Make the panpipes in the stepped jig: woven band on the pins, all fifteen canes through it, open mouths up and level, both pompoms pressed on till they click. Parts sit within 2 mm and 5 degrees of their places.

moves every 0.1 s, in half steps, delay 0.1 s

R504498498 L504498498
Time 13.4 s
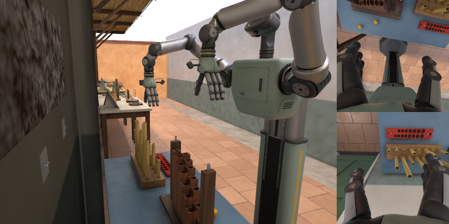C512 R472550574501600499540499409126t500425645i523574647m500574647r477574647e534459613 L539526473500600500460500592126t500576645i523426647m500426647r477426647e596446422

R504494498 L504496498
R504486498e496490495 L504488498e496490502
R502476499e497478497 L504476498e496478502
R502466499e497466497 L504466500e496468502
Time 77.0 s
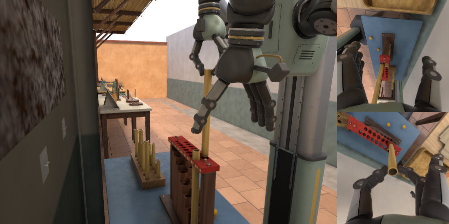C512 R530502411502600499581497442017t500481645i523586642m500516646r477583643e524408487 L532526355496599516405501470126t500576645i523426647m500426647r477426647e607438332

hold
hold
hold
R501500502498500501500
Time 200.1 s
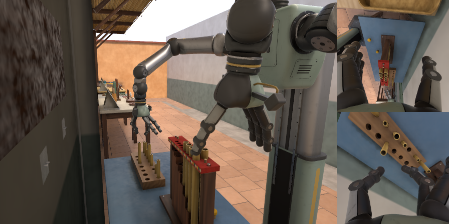C512 R463585533501600499592499460036t500472645i523602629m500526647r477603629e509470575 L532537356495599516405501470126t500576645i523426647m500426647r477426647e607449332

R490548531
R496534511
R500514500
hold
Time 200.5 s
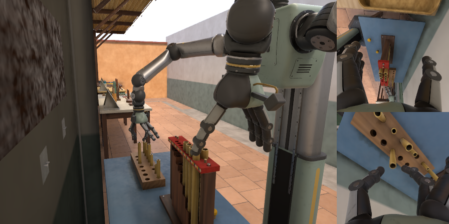C512 R461595538501600499592499461036t500472645i523602629m500526647r477603629e509477574 L532537356496599516405501470126t500576645i523426647m500426647r477426647e607449332

hold
hold
hold
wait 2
R502498499
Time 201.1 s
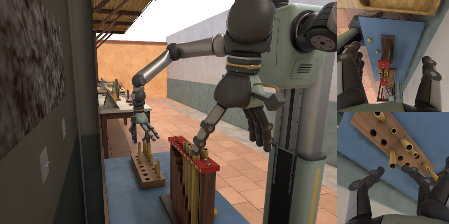C512 R461595538500600499592499460036t500472645i523602629m500526647r477603629e509477574 L532537356496599516405501470126t500576645i523426647m500426647r477426647e607449332

hold
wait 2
R502512499502500499500t500503500m500496500
R502526499t500507500m500493500
R503530501t500510500m500490500
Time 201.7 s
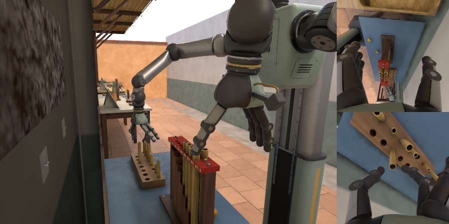C512 R461597538501600500592499460033t500473645i523602629m500524647r477603629e508478573 L532537356496599516405501469126t500576645i523426647m500426647r477426647e607449332

R503526501t500503500m500498500
R503516501t500504499i500499501m500493498r500498501
Rt500501500i500501500m500498500r500499500
Rt500505500m500495500r500501499
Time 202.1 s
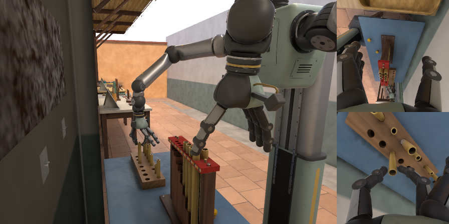C512 R461602538501600500592499460020t500480645i523602629m500517646r477601630e508481571 L532537356496599516405501470126t500576645i523426647m500426647r477426647e607449332

hold
Rt500501500i500499501m500499500
R502496499t500502499i500498502m500494498r500497502
R503484501t500503498i500495504m500493497r500494505
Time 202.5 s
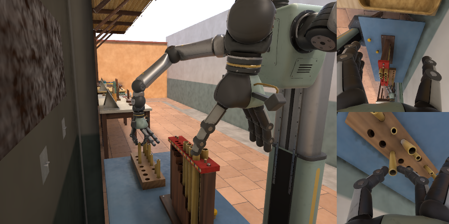C512 R461602538501600500592499460016t500482645i523603629m500516647r477603629e508481571 L532537356496599516405501469126t500576645i523426647m500426647r477426647e607449332

R503468501t500505498i500493506m500491497r500494505
R504442498i500494505m500493498r500494505
R506418493i500494505r500494505
R519410479t500505499i500494504r500493505e507454516
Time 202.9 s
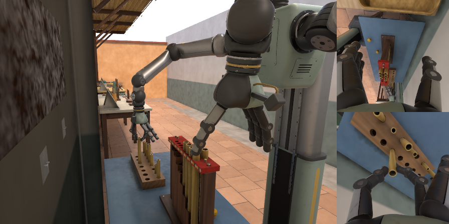C512 R461593537501600499592499460014t500482644i523596635m500514646r477596635e509477574 L532537356496599516405501470126t500576645i523426647m500426647r477426647e607449332

R533414457i500496503r500493504
R546422440i500497502m500493497r500494504
R553430433i500496502r500494504
R554434430i500497502r500494504
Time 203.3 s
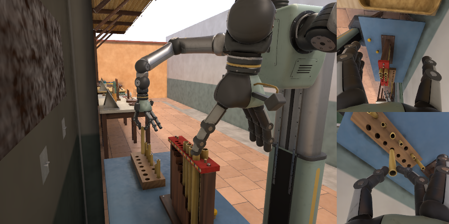C512 R468575527500600500592500460014t500482645i523591638m500514646r477588640e511469578 L532537356496599516405501469126t500576645i523426647m500426647r477426647e607449332

R554434428t500505498i500497502r500496502
R554434428i500496502e486470478
R555434427i500497501r500499500e483464472
R554436428e482448460
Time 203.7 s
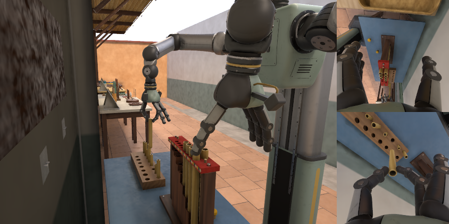C512 R480561512500600500592500460014t500483645i523586641m500514646r477583643e510463575 L532537356496599516405501470126t500576645i523426647m500426647r477426647e607449332

R556436429499500498500i500497502r500499501e483448457
R556434429e486436449
R556434429e488434442
R554434430e493432440
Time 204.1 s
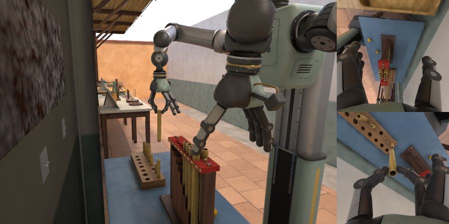C512 R492547497500600500592500460014t500483645i523583643m500514646r477583643e507451566 L532537356496599516405501470126t500576645i523426647m500426647r477426647e607449332

R554436430i500500499r500500499e496440441
R554434430e497448440
R554436430e497456438
R553446422i500500501e496462427
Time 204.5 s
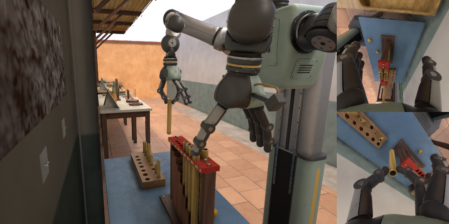C512 R504533481500600500592500460014t500483645i523582643m500514646r477582643e506438553 L532537355496599516405501470126t500576645i523426647m500426647r477426647e607449332

R550460415e494470417
R544478406e493482405
R539492400i500500499r500500501e493492396
R536502399i500503498e496500392
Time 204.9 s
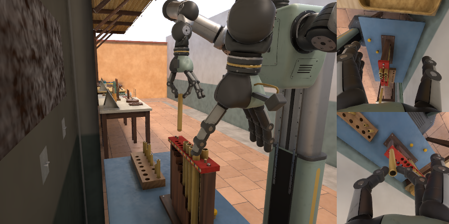C512 R514526462500600500592500460014t500483645i523583644m500514646r477583642e506430535 L532537356496599516405501470126t500576645i523426647m500426647r477426647e607449332

R532504400i500502499e502502396
R533504407i500499500e510502404
R531502416
R522502442i500499500
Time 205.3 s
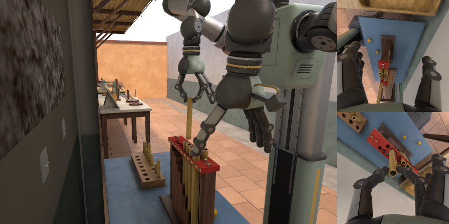C512 R521527440501600500592500460014t500483645i523583643m500514646r477583643e507430512 L532537355496599516405501469126t500576645i523426647m500426647r477426647e607449332

R515500465i500499500r500500499
R507500486
hold
R500498504498500501500
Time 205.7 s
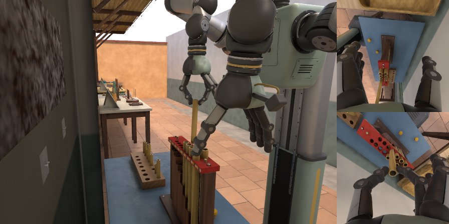C512 R524527432501600500592500460014t500483645i523581643m500514646r477582643e509431502 L532537355495599516405501469126t500576645i523426647m500426647r477426647e607449332

hold
hold
R502506499497500499500
R501514497
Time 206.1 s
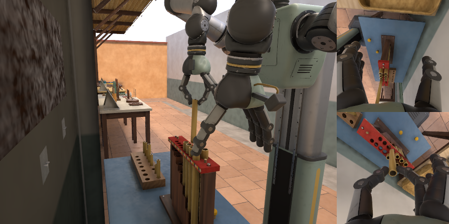C512 R524527432500600499592499460014t500483645i523581643m500514646r477583642e509431503 L532537355496599516405501470126t500576645i523426647m500426647r477426647e607449332

R499516498497500499500
R499514498497500499500
R500508500497500499500
hold
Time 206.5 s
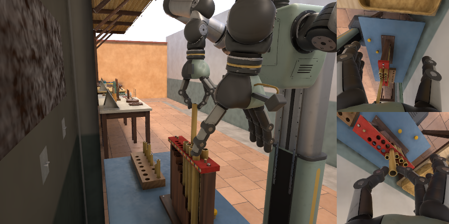C512 R523531431502600498592498460014t500483645i523581643m500514646r477583642e508434502 L532537355496599517405501469126t500576645i523426647m500426647r477426647e607449332

hold
hold
hold
hold
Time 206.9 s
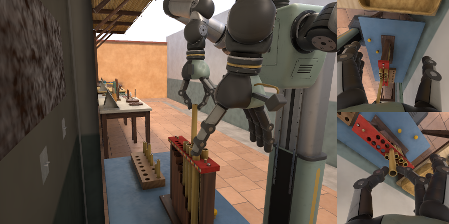C512 R524531431502600497592497460014t500483645i523581643m500514646r477583642e507434503 L532537355495599516405501470126t500576645i523426647m500426647r477426647e607449332

R501500506
hold
hold
hold
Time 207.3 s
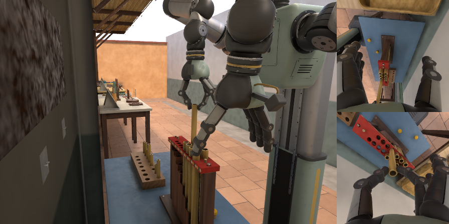C512 R523531431502600497592497460014t500483645i523581643m500514646r477583642e507434503 L532537355496599517405501469126t500576645i523426647m500426647r477426647e607449332

R503500501502500499500
R503504501
R503508501
R503512503
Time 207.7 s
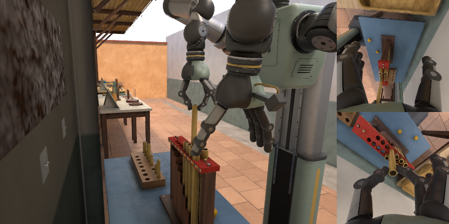C512 R524532431502600498592497460014t500483645i523581643m500514646r477583642e507434502 L532537355496599517405501470126t500576645i523426647m500426647r477426647e607449332

R502514504
R502518504
R502532504
R502550504
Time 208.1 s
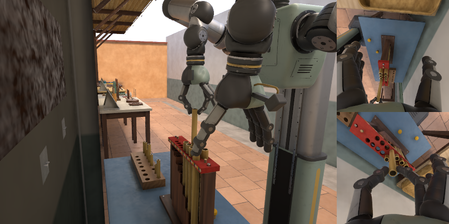C512 R524536431502600498592497460014t500483645i523581643m500514646r477583642e507436501 L532537355496599516405501469126t500576645i523426647m500426647r477426647e607449332

R501568502
R501580502e490548478
R501570502e494540481
R503552501
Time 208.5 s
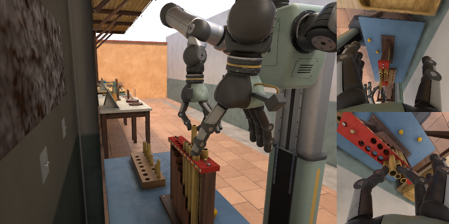C512 R523553431502600498592497460014t500483645i523581643m500514646r477583642e504447497 L532537355496599516405501469126t500576645i523426647m500426647r477426647e607449332

R503536503
R502522504
R502510504
hold
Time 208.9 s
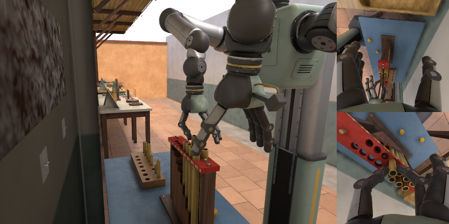C512 R524558431502600498592497460014t500483645i523581643m500514646r477583642e504451496 L532537355495599516405501470126t500576645i523426647m500426647r477426647e607449332

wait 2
R502500504
R502502504
R502506504
R502512504
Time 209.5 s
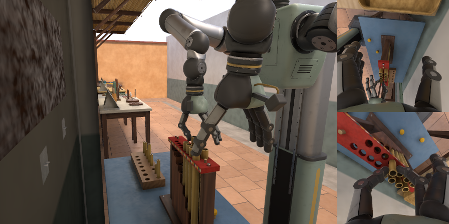C512 R524559431502600498592497460014t500483645i523581643m500514646r477583642e503451496 L532537355496599517405501469126t500576645i523426647m500426647r477426647e607449332

R502518504
R502520504
R501514502
hold
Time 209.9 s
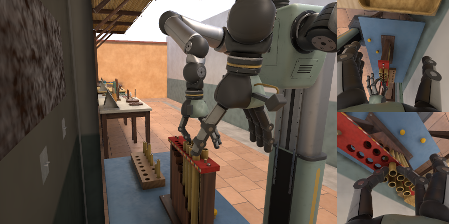C512 R524563431502600498592497460014t500483645i523581643m500514646r477583642e503454495 L532537355496599516405501470126t500576645i523426647m500426647r477426647e607449332

hold
R502498504t500503499i500501500m500495499r500500501
R502496504t500501500i500501500m500498500r500500501
Rt500499500i500499500m500501500r500499500
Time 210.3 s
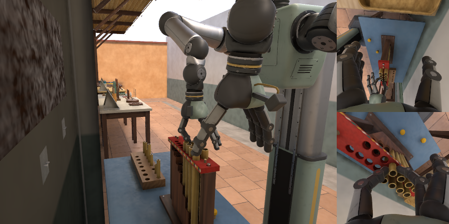C512 R524563431502600498592497460014t500483644i523582643m500514646r477583642e503454495 L532537355495599516405501470126t500576645i523426647m500426647r477426647e607449332

R501494502i500499500r500499500
R501482502t500499500
R502470504t500499500m500501500
R500456509500498500500t500497500m500503500
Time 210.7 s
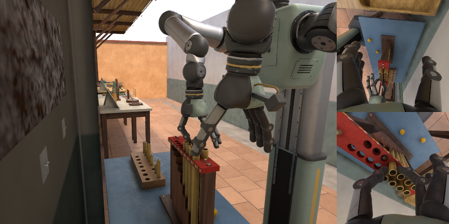C512 R523561431502600498592497460017t500481645i523581643m500516646r477582643e503453495 L532537355496599517405501470126t500576645i523426647m500426647r477426647e607449332

R497450517500494500500t500493500i500507496m500507500r500507496
R489464533500488500500t500492500i500514492m500509500r500512493e499468531
R480486555500482500500r500513492e493478544
R470496575500474500500i500510494r500511492e487484565
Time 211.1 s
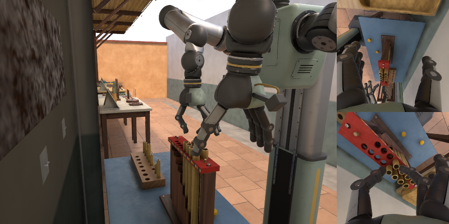C512 R522553436502600498594497466030t500475645i523590638m500523646r477590638e503447500 L532537355495599517405501470126t500576645i523426647m500426647r477426647e607449332

R463498590500470500500i500508494r500509493e486488578
R460500598501466502500i500507494m500501500r500507495e490486585
R459500601501464502500i500506495e497486587
R459498601501464502500r500502498e501488591
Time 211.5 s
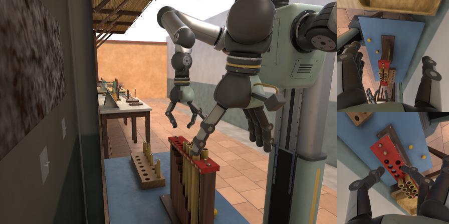C512 R513553455502600498599498490035t500473645i523600631m500525647r477602630e500443517 L532537356496599516405501470126t500576645i523426647m500426647r477426647e607449332

R461498600501466502500e506490592
R461500600501466502500e510492587
R459504601501466502500e514500590
R458512602503470501500e511526594
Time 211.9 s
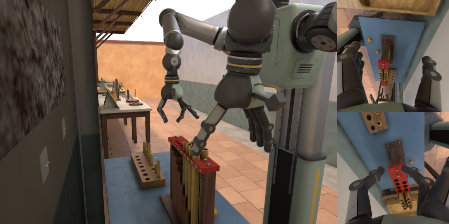C512 R502553479501600499598499519035t500473645i523603629m500526647r477602629e502441544 L532537355495599517405501470126t500576645i523426647m500426647r477426647e607449332

R459522599503476501500e511550594
R461536594500484500500e514562590
R463546590500492500500e517568582
R466552587501496502500e519560568
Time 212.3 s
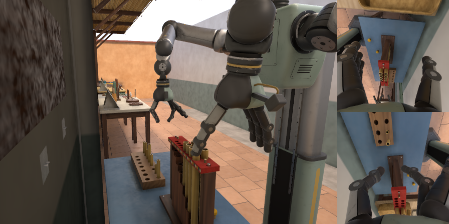C512 R494559497502600499595498531035t500473645i523603629m500526647r477602629e504450560 L532537356496599517405501470126t500576645i523426647m500426647r477426647e607449332

R467558584e522558560
R467560583e523552551
R467560583e525554546
R467560583e524544540
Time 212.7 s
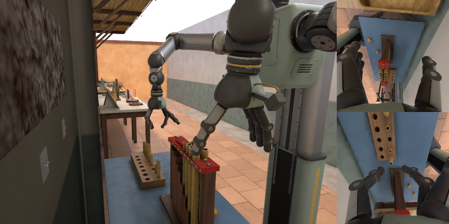C512 R486572515502600499595499532035t500473645i523603629m500526647r477602629e509462574 L532537356495599516405501470126t500576645i523426647m500426647r477426647e607449332

R468560582e521534532
R467560583e518538525
R468560582e515540520
R474562570
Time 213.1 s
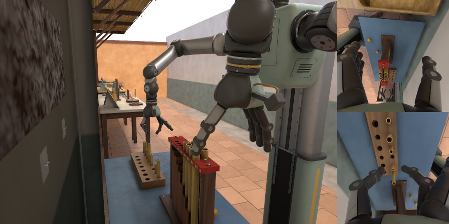C512 R478586533502600499595499532035t500473645i523603629m500526647r477602629e514471582 L532537356496599516405501469126t500576645i523426647m500426647r477426647e607449332

R480560555
R490548531
R496534511
R500516500
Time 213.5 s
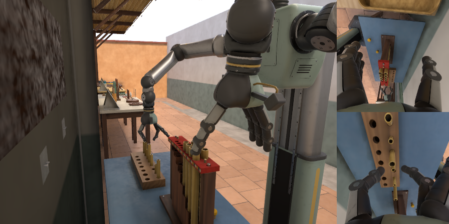C512 R474598543502600499595499533035t500473645i523603629m500526647r477602629e516477583 L532537356496599516405501470126t500576645i523426647m500426647r477426647e607449332

hold
hold
hold
hold
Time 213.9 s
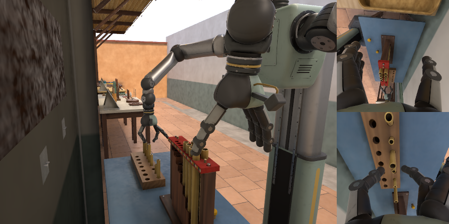C512 R474599542501600499595499532035t500473645i523603629m500526647r477602629e515478583 L532537356496599516405501470126t500576645i523426647m500426647r477426647e607449332

hold
R504498498
hold
R502498499
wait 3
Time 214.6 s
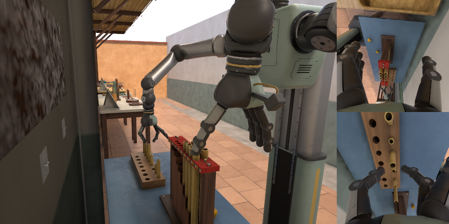C512 R474599542501600499595499532035t500473645i523603629m500526647r477602629e515478582 L532537356496599516405501470126t500576645i523426647m500426647r477426647e607449332

R503512501t500503500m500497500
R503524501502502499500t500507500m500493500
R503530501t500510500m500490500
R501528497t500503500m500498500
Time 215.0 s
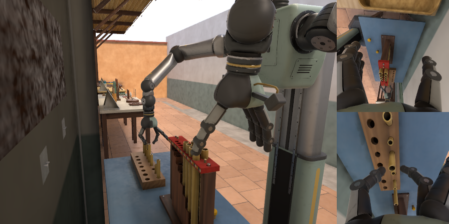C512 R474604542502600500595499532025t500478645i523603629m500520647r477602629e514481580 L532537356496599516405501469126t500576645i523426647m500426647r477426647e607449332

R502516499t500504499i500497503m500494498r500498502
Rt500501500i500499500m500499500r500501500
R503498501t500504500m500496500
Ri500501499m500497501
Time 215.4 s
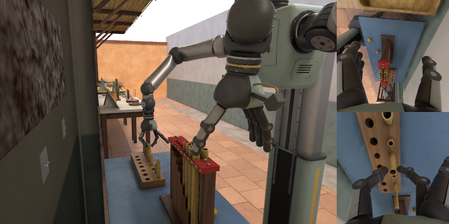C512 R474606542502600500595498532018t500481645i523601631m500517646r477602629e513482580 L532537356496599516405501470126t500576645i523426647m500426647r477426647e607449332

Rt500502500m500499500
R502496499t500502499i500503498m500496498r500498502
R502486499t500504498i500498501m500492497r500494505
R503472501i500495504r500494505
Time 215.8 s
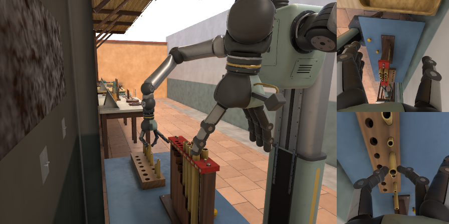C512 R474605542502600500595499532015t500482645i523601631m500515646r477602629e513482580 L532537356496599516405501469126t500576645i523426647m500426647r477426647e607449332

R503446501t500505499i500494505r500494505
R502420499i500494505r500494505
R506404493i500494505r500494505e516456521
R510400483500498500500i500495504r500494504e512460517
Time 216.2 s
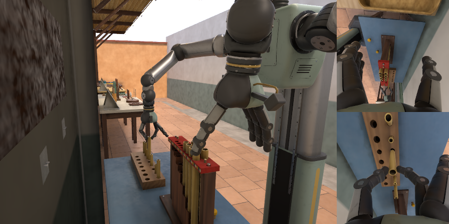C512 R474592542501600500595499531014t500483645i523594636m500515646r477595636e516477584 L532537356496599516405501470126t500576645i523426647m500426647r477426647e607449332

R516406462i500497502r500497502e504468505
R523418444e492468492
R528430429r500497502
R531438421i500499500
